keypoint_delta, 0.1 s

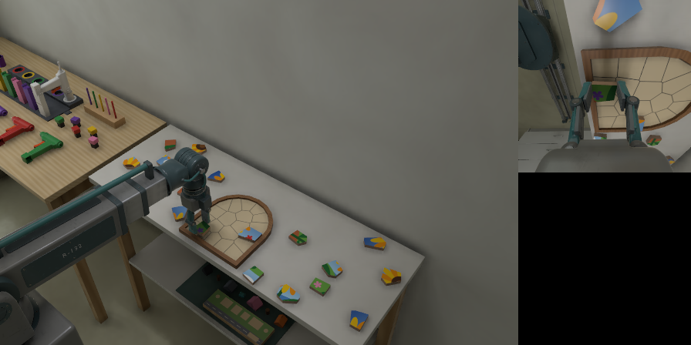R -195 1070 994, 0 100 0, 62 0 78, 41. Base. Camera 1116, -1 66 75, 100 2 0

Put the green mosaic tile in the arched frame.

R499505499507501505501499497
